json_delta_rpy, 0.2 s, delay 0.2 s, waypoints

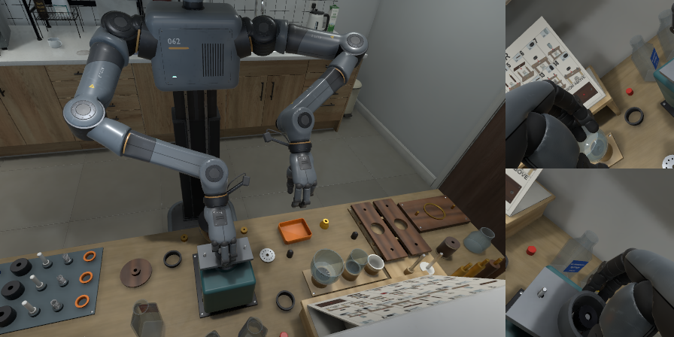R 613 11 217, 0 0 -100, 100 1 0, 50, tips 17 13 124, 27 79 125, 6 80 125, -13 42 57. L 529 229 295, 1 0 -100, -100 -3 -1, 36, tips 17 -20 124, 26 -73 125, 6 -73 124, -13 -40 67. Base. Camera 1033 -77 915, -70 23 -68, 24 97 8

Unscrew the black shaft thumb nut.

{"right": {"position": {"x": -0.1, "y": -0.2, "z": 0.3}, "grip": 0.37, "thumb": {"thumb_x": 1.2, "thumb_y": 20.4, "thumb_z": -3.1}, "index": {"index_x": -0.9, "index_y": -10.5, "index_z": -1.1}, "middle": {"middle_x": 0.0, "middle_y": -10.5, "middle_z": -2.1}, "ring": {"ring_x": 0.2, "ring_y": -0.7, "ring_z": 0.5}}, "left": {"position": {"x": 0.4, "y": -0.4, "z": 0.0}, "rotation": {"roll": 0.1, "pitch": -0.1, "yaw": 0.1}, "thumb": {"thumb_x": -0.4, "thumb_y": -0.1, "thumb_z": 0.0}, "index": {"index_x": 0.1, "index_y": -0.1, "index_z": 0.0}, "middle": {"middle_x": 0.0, "middle_y": -0.1, "middle_z": 0.0}, "ring": {"ring_x": -0.1, "ring_y": 0.0, "ring_z": -0.6}}}
